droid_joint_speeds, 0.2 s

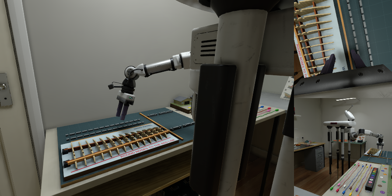R joints 53 111 -98 108 -58 62 136, 717 76 111, -1 33 -94, 100 0 -1, 50. Torso joints 644. Base. Camera -5 346 388, 84 -49 -24, -51 -86 0

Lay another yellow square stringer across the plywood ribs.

[-0.14, -0.01, -0.07, -0.26, -0.01, 0.10, -0.08, 0.54, 0.000, 0.000, 0.000, 0.00]
